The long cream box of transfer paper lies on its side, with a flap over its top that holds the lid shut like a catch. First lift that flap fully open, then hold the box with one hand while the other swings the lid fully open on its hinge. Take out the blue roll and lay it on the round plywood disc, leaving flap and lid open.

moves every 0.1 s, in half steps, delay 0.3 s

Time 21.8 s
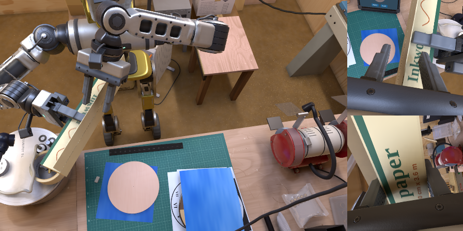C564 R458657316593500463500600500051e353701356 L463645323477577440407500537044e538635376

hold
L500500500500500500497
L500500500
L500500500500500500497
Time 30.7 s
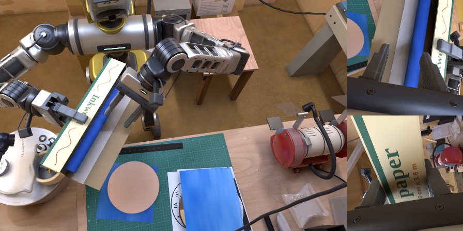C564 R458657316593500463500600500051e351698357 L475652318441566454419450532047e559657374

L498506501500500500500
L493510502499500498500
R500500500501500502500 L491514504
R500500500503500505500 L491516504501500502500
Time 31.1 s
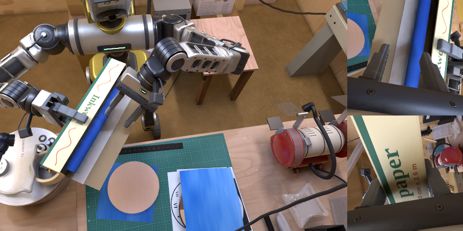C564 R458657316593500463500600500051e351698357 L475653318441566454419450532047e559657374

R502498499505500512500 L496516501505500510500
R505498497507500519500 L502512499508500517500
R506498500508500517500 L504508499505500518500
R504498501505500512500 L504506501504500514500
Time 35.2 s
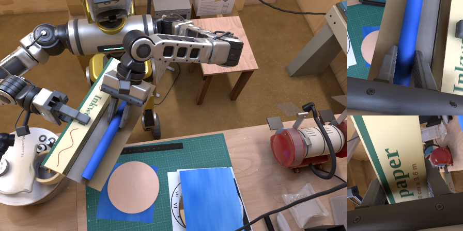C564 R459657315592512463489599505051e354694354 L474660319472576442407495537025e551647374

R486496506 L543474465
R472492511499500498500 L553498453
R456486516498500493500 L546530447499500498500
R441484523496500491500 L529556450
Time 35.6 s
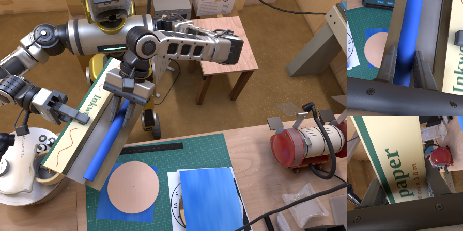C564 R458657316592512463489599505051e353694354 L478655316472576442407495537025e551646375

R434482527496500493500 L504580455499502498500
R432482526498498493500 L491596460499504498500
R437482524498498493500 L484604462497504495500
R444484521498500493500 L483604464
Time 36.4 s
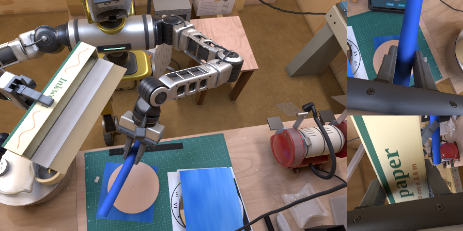C564 R435650325593501463499600501051e335690382 L484684297474577441408499539025e555663368

L496610499
L495610503
L495610503
L497610503
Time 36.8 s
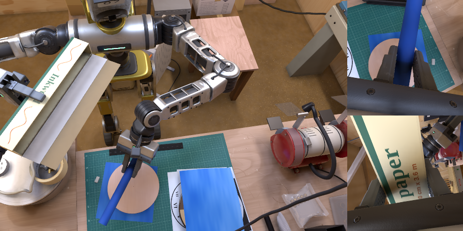C564 R432650326593500463500600500051e334688384 L481707294474577441409500541025e555673366

L497606503e497548497
L497598503e493542496
L497574503
L498548501
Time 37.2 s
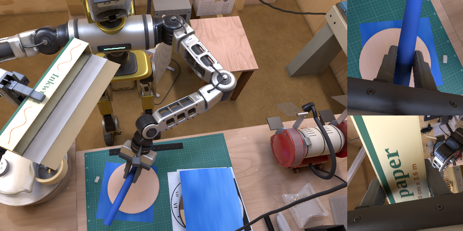C564 R432650326593500463500600500051e334688384 L481731294474577441409500541025e555685365

L500522500
hold
L500500500
hold
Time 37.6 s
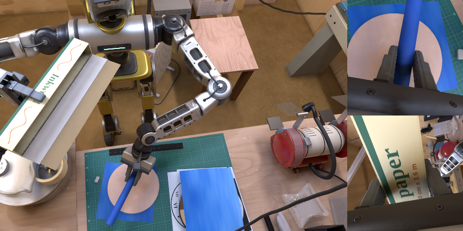C564 R432650326593500463500600500051e334688384 L480745294474577441409500541025e554691365

L500502500
L501514496
L505528491
L505538489
L505542489
L502536492
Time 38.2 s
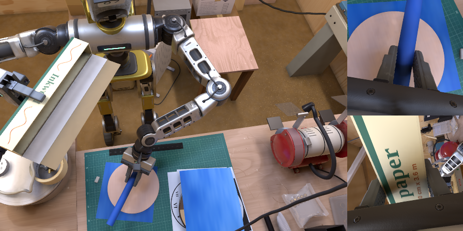C564 R432650326593500463500600500051e334688384 L480747294474577441409500541025e554692364

L501524496
L500514500
hold
hold
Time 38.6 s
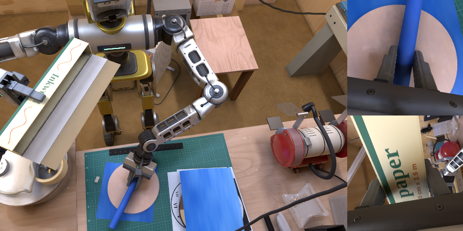C564 R432650326593500463500600501051e334688384 L481755292474577441409500541025e553697364

L502500501
hold
hold
L500500500500500500515
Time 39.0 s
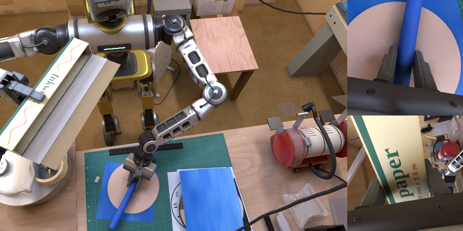C564 R432650326593500463500600500051e334688384 L481756292474576441409500541025e553697364

hold
hold
hold
hold
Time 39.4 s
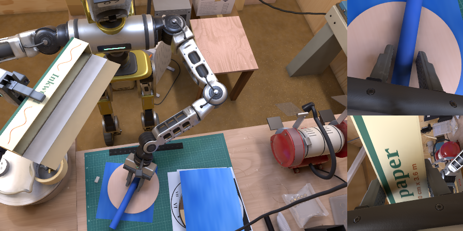C564 R432650326593500463500600500051e334688384 L481756292474576441409500541040e553697365

L501490502
L501478504500500500507
L502466507
L504460509500500500503
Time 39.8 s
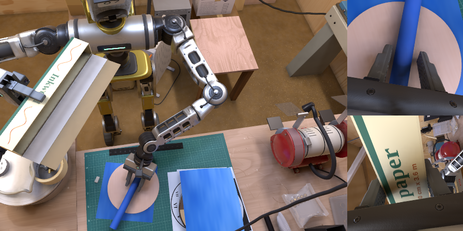C564 R432650326593500463500600501051e334688384 L481756292474577441409500541040e553697365

L504464509e510476503
L503472505e508478502
L501486502
hold
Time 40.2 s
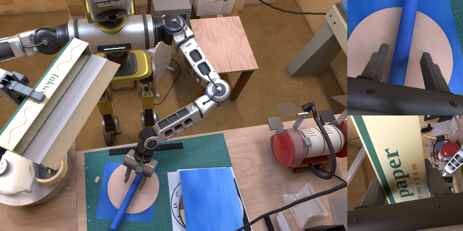C564 R432650326593500463500600500051e334688384 L482748294474576441409500541050e555693365

hold
R500500500500500500497 L498482501
R500500500498500499497 L494460500
R499500502498500499497 L488428499
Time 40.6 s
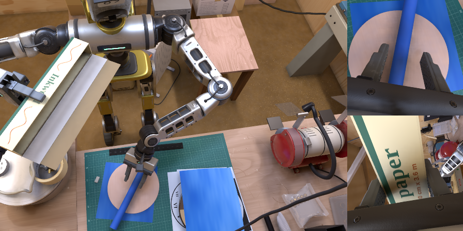C564 R432650326593500463500600500051e334688384 L482746294474576441409500541050e556691365

R499500502500500500497 L484406498
R498500499502500501497 L482394499e491442495
L482392499e485440494
R500500500 L482392499e483442495
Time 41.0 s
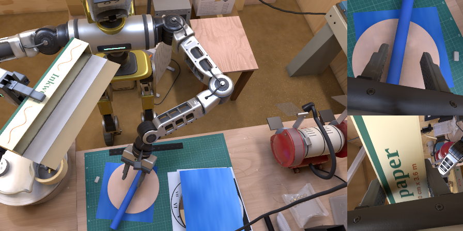C564 R432650326593500463500600500051e334688384 L480732294474576441409500540050e555685365

L482392499
L483392501
L488392505500500500506
R500500500500500500497 L496394520
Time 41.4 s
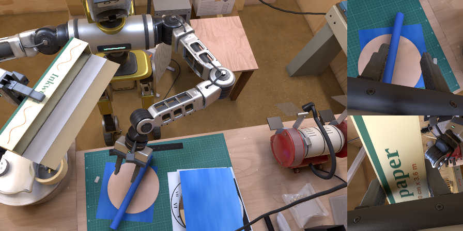C564 R432649326593500463500600500051e334688384 L476712294474576441409500541050e553675364

R500500500500500500497 L505398533498498501507
R500500500500500500497 L509400540495496503500
R500500500500500500497 L511400543495498503507
R500500500500500500497 L513400543498498501500e506448529
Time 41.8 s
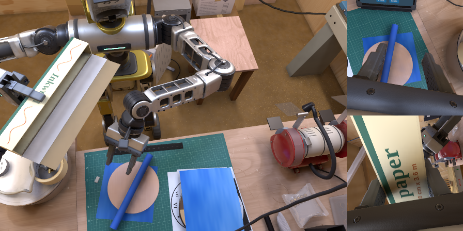C564 R432650326593500463500600500051e334688384 L475686298474576440408500540063e550662366

R502500499500500500497 L512400545498498501507
R512504495500500500497 L512400545496498501500
R526508489500500500497 L506404545496498501500
R552514477501500498497 L488420549498498501500
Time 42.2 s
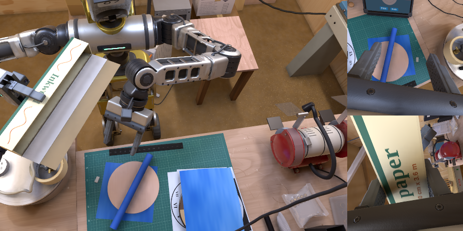C564 R433650326593500463500600500051e334688384 L477665307474574438408500538077e552651371

R575520471501500498497 L466438555
R586524468500500500497 L441456560500498500500
R584524468500500500497 L426472562
R565520475500502500497 L431490553
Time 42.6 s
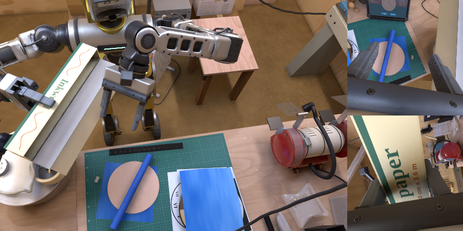C564 R443653322593500463500600500051e340693372 L475648318474572436407500537077e549642376

R544514484500502500497 L445506538500500500497
R521506491 L465524519500500500497
L480540503500502500497
L491548493
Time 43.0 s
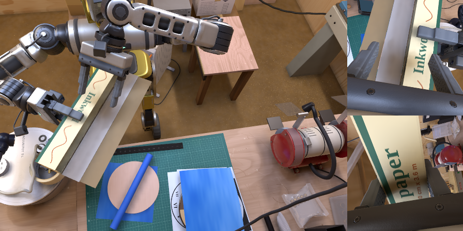C564 R456657317593500463500600500051e348695360 L463644328475572436407500536077e541636376

L494546492
R500500500 L495536495
R500500500 L495524496500500500497
L499512498
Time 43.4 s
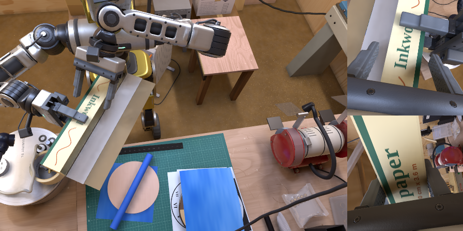C564 R458657316593500463500600500051e350696358 L459652329474572436407500537077e539638375

L501504498500500500497
hold
L500500500500500500497
hold
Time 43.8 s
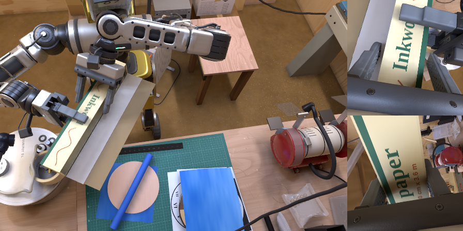C564 R458657316593500463500600500051e350696358 L458657328474572436407500537068e540640373

L500500500500500500497
hold
L500500500500500500497
hold
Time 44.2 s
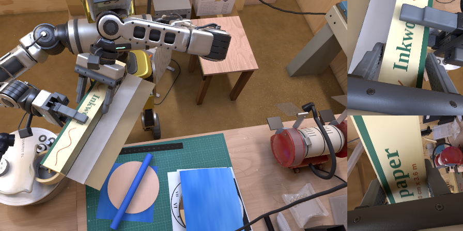C564 R458657316593500463500600500051e350696358 L458657328474572436407500537061e540640373

L500500500500500500497
hold
L499500502500500500497
hold
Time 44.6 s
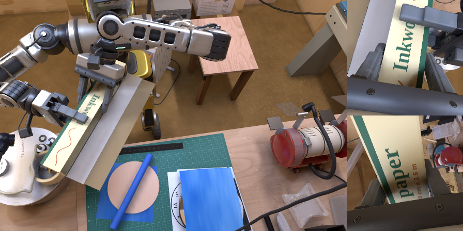C564 R458657316593500463500600500051e350696358 L458657328474572436407500537056e540640373

L499500502500500500497
R501500498500500500500
L498500499500500500497
hold
L499500502500500500497
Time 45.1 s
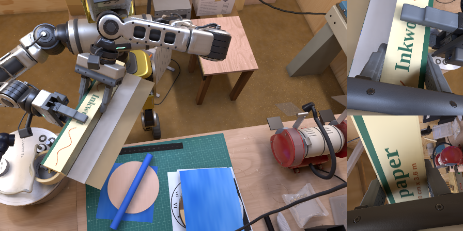C564 R458657316593500463500600500051e350696358 L458657328475572435407500537052e540640373

R500500500500500500497 L499500502500500500497
R500500500500500500497 L499500502500502500497
R501500498500502500497 L500500500500502500497
L500500500500500500497
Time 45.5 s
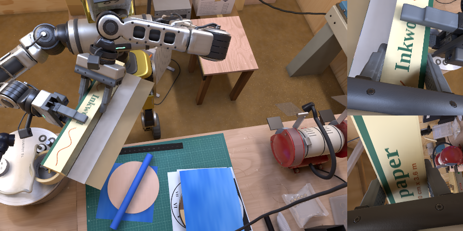C564 R458657316593500463500600500051e350696358 L458657328475572435407500537052e540640373

R501500498500500500500
R500500500 L498500501500500500497
L499500502502500501497
L499500502502500501497
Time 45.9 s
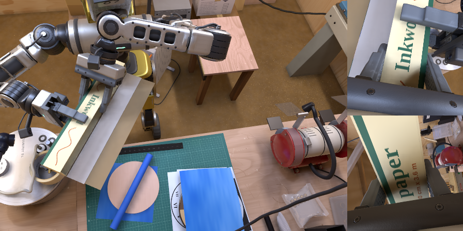C564 R458657316593500463500600500051e350696358 L458657328475572435407500537051e540640373

L500498500500500500497
R501500498500500500528 L500500500500502500497
L500500500500502500497
L500500500500500500497
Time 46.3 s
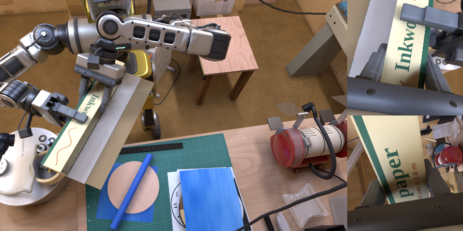C564 R458657316593500463500600500051e350696358 L458657328475572435407500537051e540640373

L500498500500500500497
R498500501 L500500500500500500497
R483500508 L500500500499500502497
R463498514 L502500499500500500497
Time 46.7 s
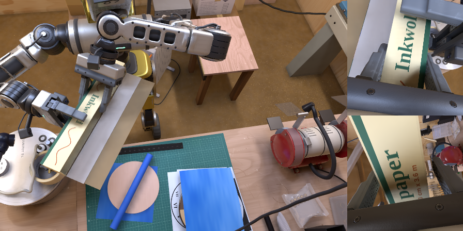C564 R458657316593500463500600500079e350696358 L458657328475572435407500537051e540640373

R435498525 L507498498500500500497
R414492532 L514500496500500500497
R413474527 L532500488
R424458520 L554502480
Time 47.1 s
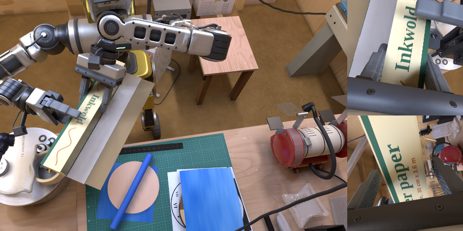C564 R450657319593500463500600500079e344695366 L459657328474572436407500537051e540640373

R445456511 L568510474500498500497
R465462505 L574522473500496500500e555526518
R483478501 L576540474500492500500
L578556474500490500500
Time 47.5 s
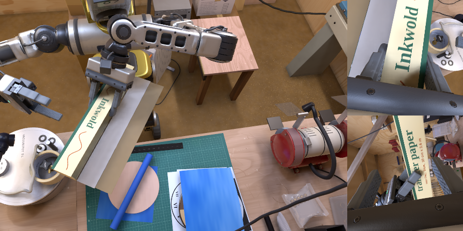C564 R434650323593500463500600500079e335689381 L469658324474572435407500537051e548644374

L580566475500488500500
L580568475500488500500
L580570475501488498500
L579570477501488498500
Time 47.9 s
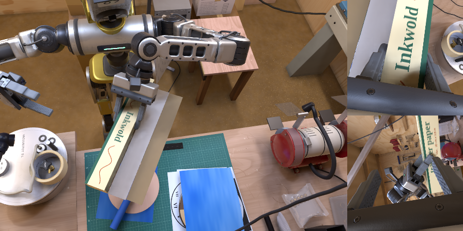C564 R432647323593500463500600500079e335689381 L485669319479572434405500531051e561652379

L577570476500488500500
L577568476500488500500
L580568475500488500500
L580568475500488500500e531534536
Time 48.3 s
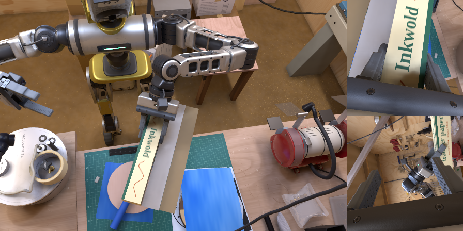C564 R432647323593500463500600500079e335689381 L502684313485572432402500522051e571663384

L579570477500488500500
L579568477500488500500
L579568477500488500500
L579568477501488498500
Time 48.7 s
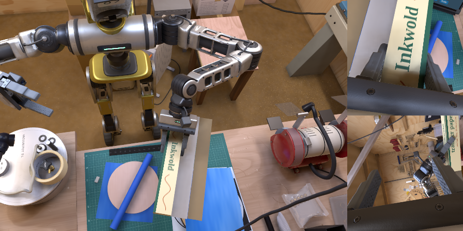C564 R432647323593500463500600500079e335689381 L517696309490572431401500515051e577670390

L577568476501488498500
L577568476500488500500
L580568475498488499500
L579568477498488499500
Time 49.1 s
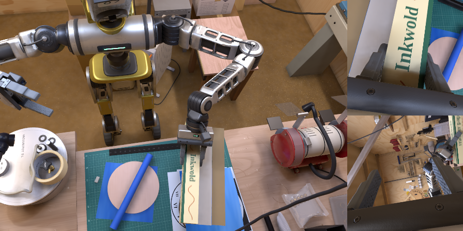C564 R432647323593500463500600500079e335689381 L536713303497572431400501505051e582679397

L573568477500490500500
L567566477500492500500e502512501
L554562478500494500500e497512495
L541556480
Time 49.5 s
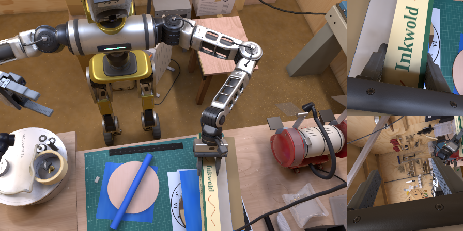C564 R432647323593500463500600500079e335689381 L550726298502572431400500497051e583683400

L530552484
L520544487
L510534493
L505526497
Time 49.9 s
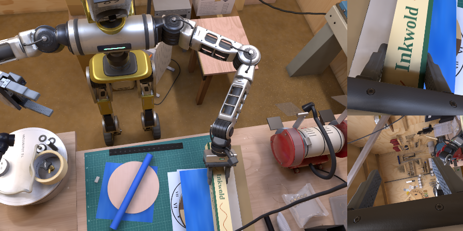C564 R432647323593500463500600500079e335689381 L561739294504572431400500494051e583687399

L502516499
L500512500
hold
hold
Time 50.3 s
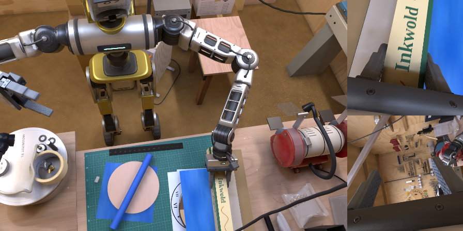C564 R432647323593500463500600500079e335689381 L564746292504572431400500494051e582690397

hold
L500500500500498500524
hold
hold
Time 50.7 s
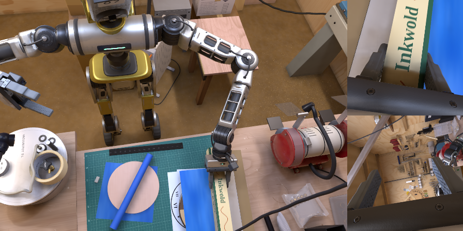C564 R432647323593500463500600500079e335689381 L563747292504572431400500494051e582691397

hold
hold
L501492502
L500484506
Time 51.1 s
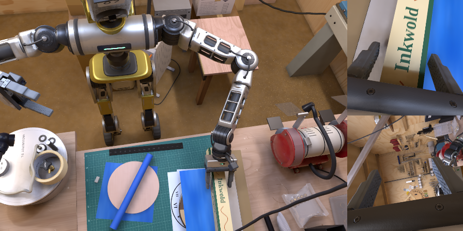C564 R432647323593500463500600500079e335689381 L563747292505572431400500493075e582691397

L500470515
L498456520
L494448529
L487446540
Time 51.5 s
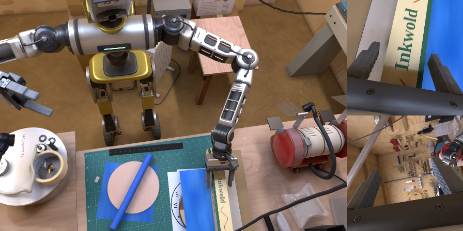C564 R432647323593500463500600500079e335689381 L563745293505572431400500493075e582690398

L479444552
L474442563
L470446568
L469448566
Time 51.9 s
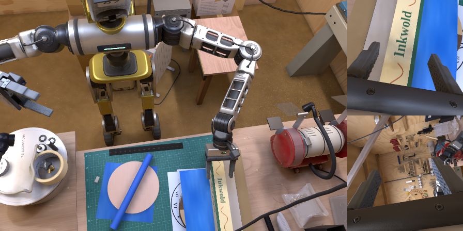C564 R432647323593500463500600500079e335689381 L561734301505572431400500493075e585687404

L475460551
L484472535
L493486519
hold
